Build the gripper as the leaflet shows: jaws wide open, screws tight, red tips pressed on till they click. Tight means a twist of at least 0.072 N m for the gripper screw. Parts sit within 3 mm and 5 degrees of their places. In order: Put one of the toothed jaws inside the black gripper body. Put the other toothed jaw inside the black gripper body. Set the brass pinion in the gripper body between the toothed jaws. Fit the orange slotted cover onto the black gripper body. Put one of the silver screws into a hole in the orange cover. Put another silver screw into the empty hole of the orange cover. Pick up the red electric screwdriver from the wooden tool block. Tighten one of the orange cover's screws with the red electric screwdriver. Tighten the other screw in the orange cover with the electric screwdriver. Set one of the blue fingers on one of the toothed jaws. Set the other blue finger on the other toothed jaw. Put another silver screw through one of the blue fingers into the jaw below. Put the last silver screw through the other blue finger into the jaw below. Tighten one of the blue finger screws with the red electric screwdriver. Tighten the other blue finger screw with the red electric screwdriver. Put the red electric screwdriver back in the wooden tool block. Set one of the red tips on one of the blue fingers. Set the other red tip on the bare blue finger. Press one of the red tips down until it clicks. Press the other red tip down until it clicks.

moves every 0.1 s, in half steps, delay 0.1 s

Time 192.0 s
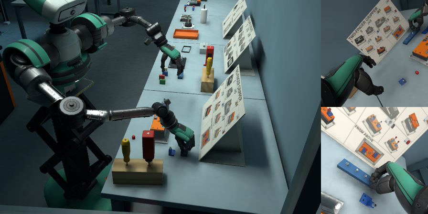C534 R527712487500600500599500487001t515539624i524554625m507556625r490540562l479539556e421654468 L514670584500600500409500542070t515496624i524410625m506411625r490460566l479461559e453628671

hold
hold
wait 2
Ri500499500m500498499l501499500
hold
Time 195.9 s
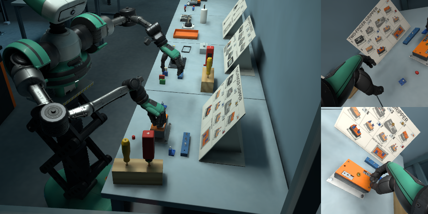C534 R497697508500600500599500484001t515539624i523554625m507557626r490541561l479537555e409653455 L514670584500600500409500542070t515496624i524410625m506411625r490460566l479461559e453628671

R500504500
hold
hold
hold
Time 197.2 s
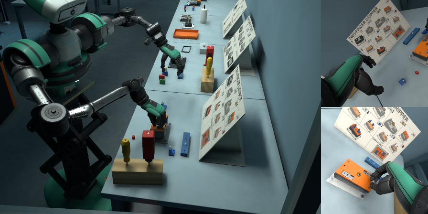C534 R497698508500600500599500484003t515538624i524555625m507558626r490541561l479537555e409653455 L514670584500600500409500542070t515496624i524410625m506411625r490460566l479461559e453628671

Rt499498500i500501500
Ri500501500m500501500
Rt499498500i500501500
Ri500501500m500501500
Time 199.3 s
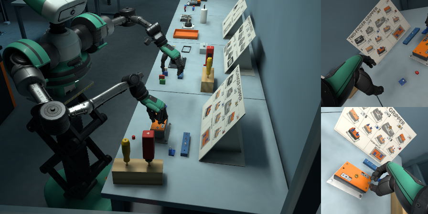C534 R497692508500600500599500484011t515534624i523559625m507561625r490541563l479538556e410650454 L514670584500600500409500542070t515496624i524410625m506411625r490460566l479461559e453628671

Rt500483500i500516500m500515500r500500502l501501501
Rt500482500i500518500m500516500
Rt501482500i500519500m500518500l501501501
Rt501482500i500518500m500517500l500500501
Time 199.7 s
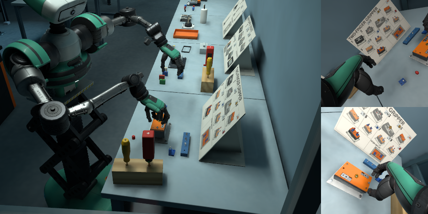C534 R497692508500600500599500484046t514516624i524577625m507577625r490540565l479538557e410650455 L514670584500600500409500542070t515496624i524410625m506411625r490460566l479461559e453628671

Rt501483500i500519500m500519500l500500501
Rt500486500i500511501m500511501l500501502
R515494494t500512500i500488500m500488500
R539486483t500512500i500488500m500488500
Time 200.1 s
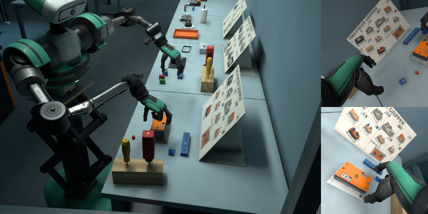C534 R497692508500600500599500484091t515494624i524601625m507599625r490540566l479538559e410650455 L514670584500600500409500542070t515496624i524410625m506411625r490460566l479461559e453628671

R567484471t500510499i500492499m500490499
R584490464t500504499i500497499m500493500
R590500463500498500500t500509500i500491500m500489500
R588512462t500512500i500489500m500488500e538500542
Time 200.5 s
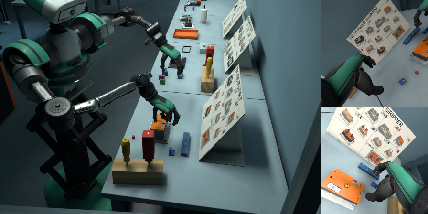C534 R509690503499600500599501484066t515506624i524588626m507586625r490540566l479539560e415648458 L514670584500600500409500542070t515496624i524410625m506411625r490460566l479461559e453628671

R578536467t500511500i500488500m500488500
R567560471t500510500i500488500m500487500
R547570481t500510500i500487500m500488500
R526564490t500510500i500489500m500494500
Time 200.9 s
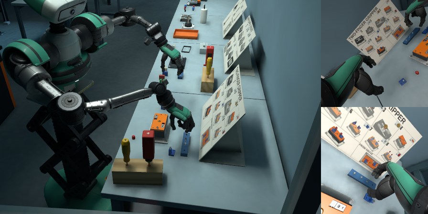C534 R525696496499600500599501485037t515519625i524573626m507570626r490540566l479539560e423649467 L514670584500600500409500542070t515496624i524410625m506411625r490460566l479461559e453627671

R509542495t500509500m500496500
R502520498t500504500
Rt500500499i500498500
Rt500506498i500496499m499497498r500500499l500500499
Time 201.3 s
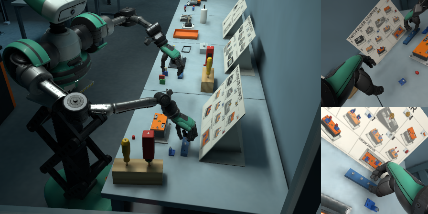C534 R529705495499600500599501485018t515530625i524563626m507562626r490540566l479539560e424651471 L514670584500600500409500542070t515496624i524410625m506411625r490460566l479461559e453627671

Rt500502500i500499500m500500499r500500501
Ri500501500m500501500
Rr500500501
Rl500500501
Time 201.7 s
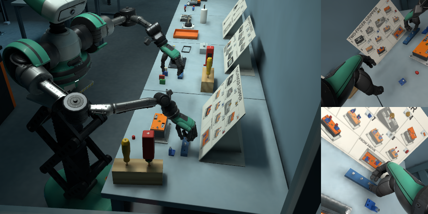C534 R529705495500600500599500485015t515532624i524561626m506562625r490540566l479539559e424652471 L514670584500600500409500542070t515496624i524410625m506411625r490460566l479461559e453627671

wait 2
R498512502
R498526502500500498500
R498534502
R498528502
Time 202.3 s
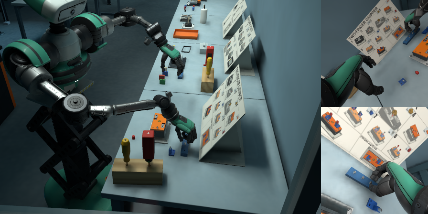C534 R528709495500600500599500485016t515531624i524562626m506562625r490540566l479539560e424653471 L514670584500600500409500542070t515496624i524410625m506411625r490460566l479461559e453627671

R498520502
R500510500
R500504498
hold
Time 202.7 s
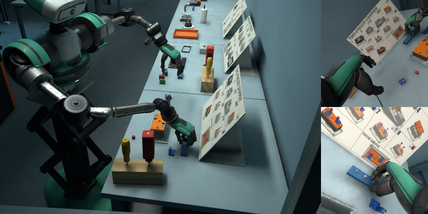C534 R528712495501600500599499485015t515531624i524562625m506562625r490540566l479539560e424654472 L514670584500600500409500542070t515496624i524410625m506411625r490460566l479461559e453627671

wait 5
R500502498
R500500498
R498498498
R498496498i500502500
hold
R500500500i500501500
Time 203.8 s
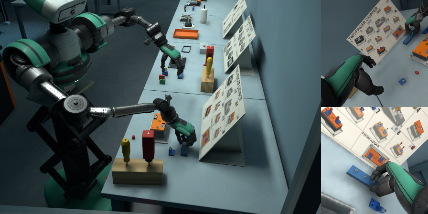C534 R528712495500600500599500485016t515531624i524562625m506562625r490540566l479539560e423654471 L514670584500600500409500542070t515496624i524410625m506411625r490460566l479461559e453627671

Ri500499500
hold
hold
Rt500505500i500495500m500495500
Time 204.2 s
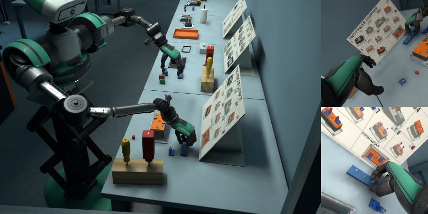C534 R528712495500600500599500485016t515531624i524562625m506562625r490540566l479539560e423654472 L514670584500600500409500542070t515496624i524410625m506411625r490460566l479461559e453627671

hold
Rt500505500i500495500m500495500
Rt500505500i500495500m500495500
Rt499505500i500495500m500495500
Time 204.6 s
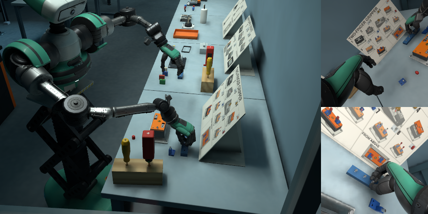C534 R528712495500600500599500485006t516536625i524557625m506557625r490540566l479539560e423654472 L514670584500600500409500542070t515496624i524410625m506411625r490460566l479461559e453627671

Rt499505500i500494500m500495500
Rt500503499i500499499m500499499
Rt501505498i499499499m500499499r500500498l500500498
Rr500500497
